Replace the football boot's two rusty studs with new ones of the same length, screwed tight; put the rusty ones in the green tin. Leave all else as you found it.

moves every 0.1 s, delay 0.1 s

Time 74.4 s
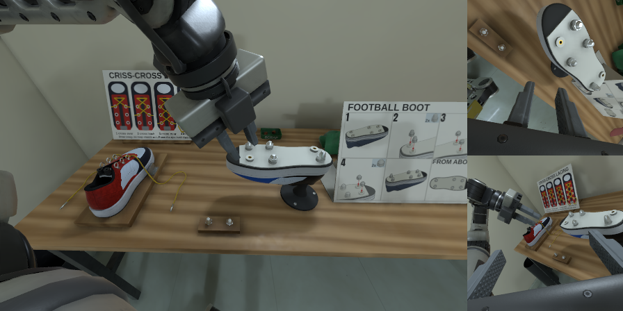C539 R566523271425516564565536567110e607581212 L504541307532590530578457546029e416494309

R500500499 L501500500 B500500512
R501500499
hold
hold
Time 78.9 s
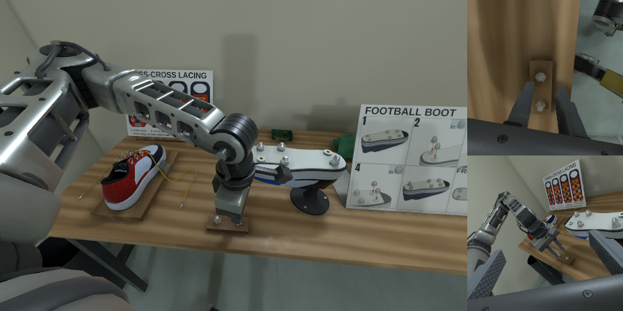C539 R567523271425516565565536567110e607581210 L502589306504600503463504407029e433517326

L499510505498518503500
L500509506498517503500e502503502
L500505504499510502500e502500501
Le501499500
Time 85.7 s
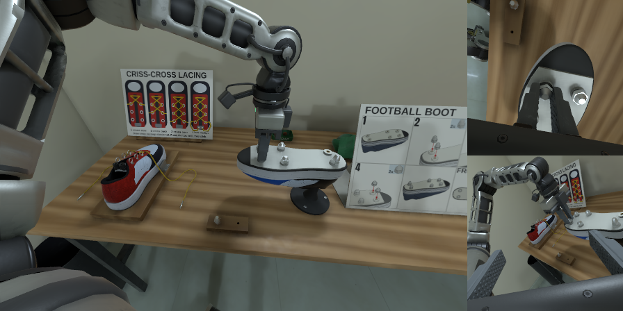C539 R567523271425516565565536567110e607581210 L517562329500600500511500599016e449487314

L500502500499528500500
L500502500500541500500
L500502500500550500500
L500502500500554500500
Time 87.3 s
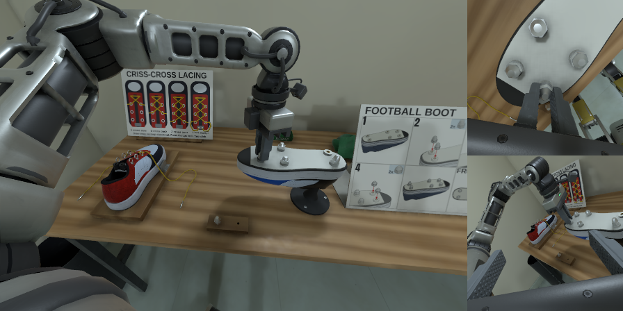C539 R567523271425516565565536567110e607581210 L517562329500600500511500401016e445505324

L500502500500554500500e500508503
L500501500500554500500
L500501500500554500500
L500501500500554500500
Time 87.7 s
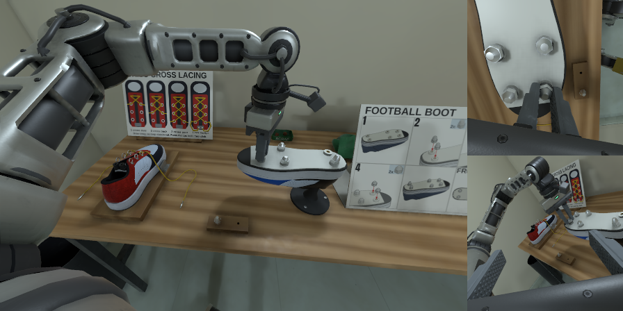C539 R567523271425516564565536567110e607581210 L517562329500600500446500416016e444508325

L500501500500554500500e500506502
L500501500500554500500
L500501500500554500500
L500501500500554500500
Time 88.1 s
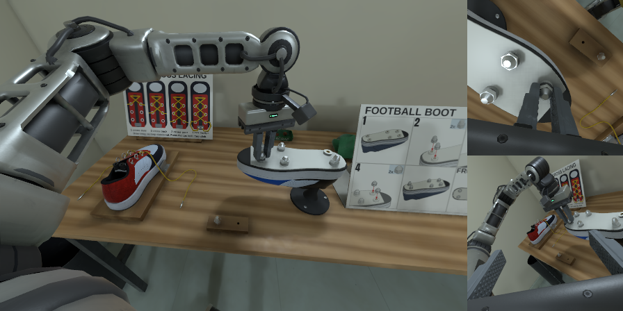C539 R567523271425516564565536567110e607581210 L517562329500600500401500490016e445512327

L500501500500554500500
L500500500500553500500e500504501
L500500500500553500500
L500500500500553500500
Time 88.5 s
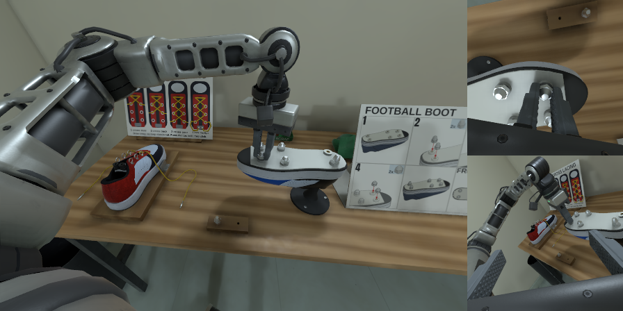C539 R567523271425516564565536567110e607581210 L517562329500600500417500556016e445514327

L500500500500550500500
L500500500500532500500
hold
hold
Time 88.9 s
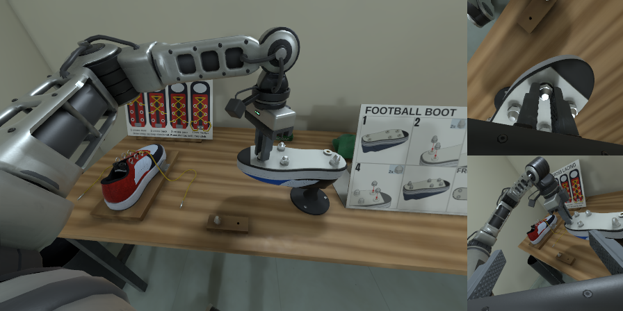C539 R567523271425516564565536567110e607581210 L517562329500600500461500592016e445517328

hold
L500500500500500500510
hold
hold
hold
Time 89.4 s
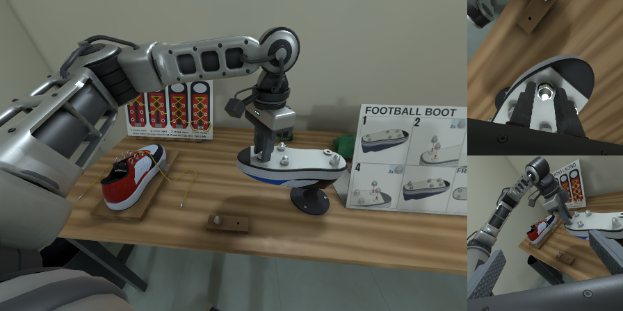C539 R567523271425516564565536567110e607581210 L517562329500600500461500592026e445517328

L500500500500488500500
L500500500500467500500e499493498
L500500500500451500500
L500500500500446500500
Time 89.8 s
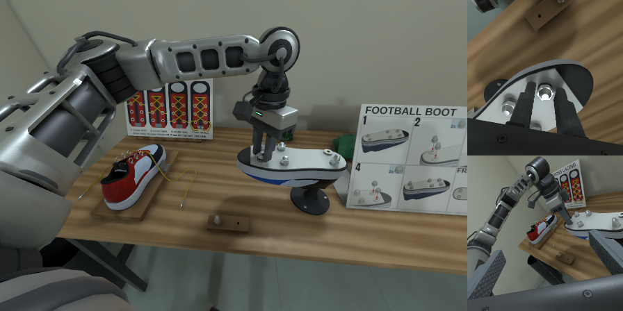C539 R567522271425516564565536567110e607581210 L517562329500600500427500568026e445514327

L500500500500446500500
L500500500500446500500
L500500500500445500500e499492498
L500500500500445500500
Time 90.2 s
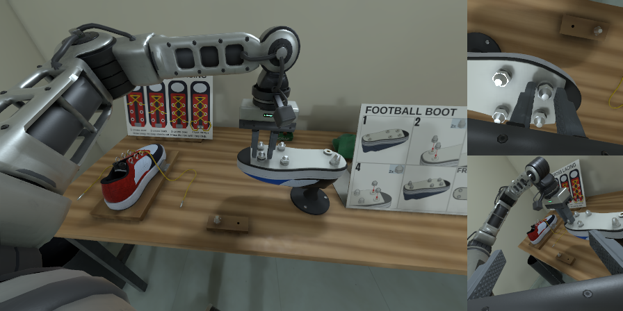C539 R567522271425516564565536567110e607581210 L517562329500600500400500494026e445512327

L500500500500446500500
L500500500500446500500
L500500500500446500500e499491497
L500500500500446500500
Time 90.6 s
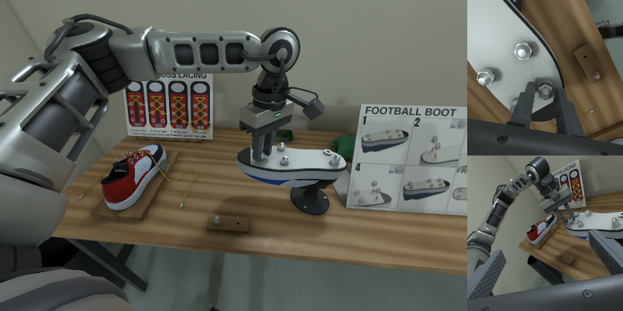C539 R567523271425516565565536567110e607581210 L517562329500600500427500431026e445510326

L500499500500446500500
L500500500500445500500
L500500500500445500500e500489496
L500500500500446500500
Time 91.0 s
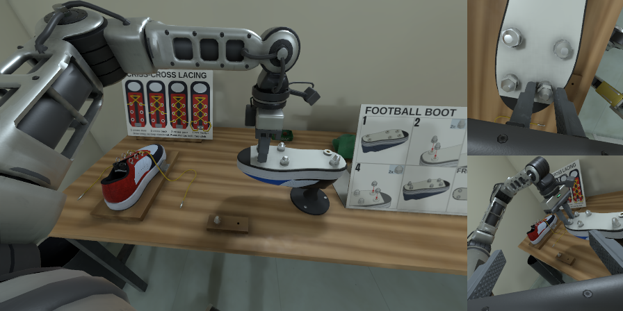C539 R567523271425516564565536567110e607581210 L517563329500600500510500400026e445505324

L500499500501446500500
L500500500500446500500
L500500500500446500500e501489495
L500500500500445500500
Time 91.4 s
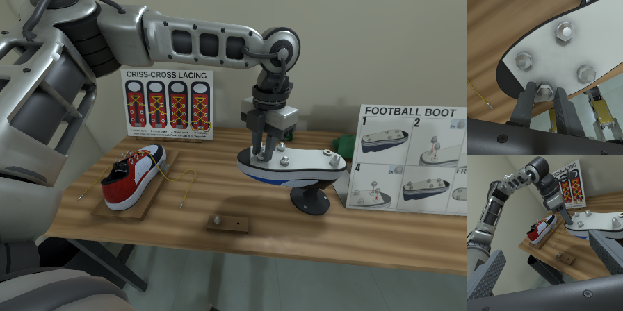C539 R567523271425516564565536567110e607582210 L517563329500600500578500438026e445501323

L500500500500445500500
L500500500500446500500
L500500500500446500500e502488493
L500500500500446500500
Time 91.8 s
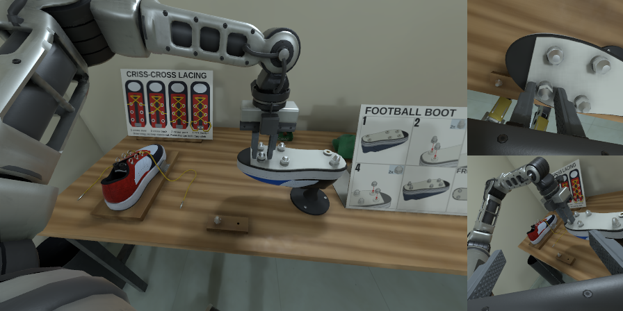C539 R567523271425516565565536567110e607581210 L517562329500600500599500514026e446497320

L500500500500446500500
L500500500500446500500
L500500500500457500500
L500500500500479500500
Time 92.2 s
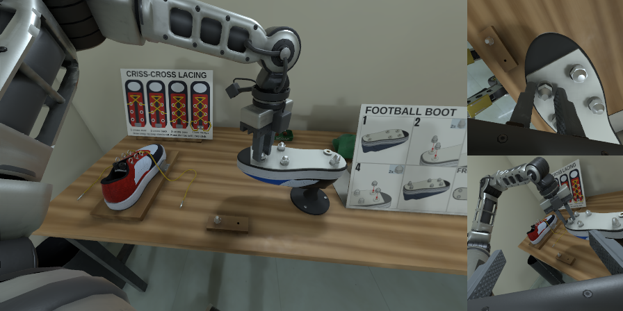C539 R567522271425516564565536567110e607581210 L517562329500600500564500577026e447492318

hold
hold
L500500500500500500474
hold
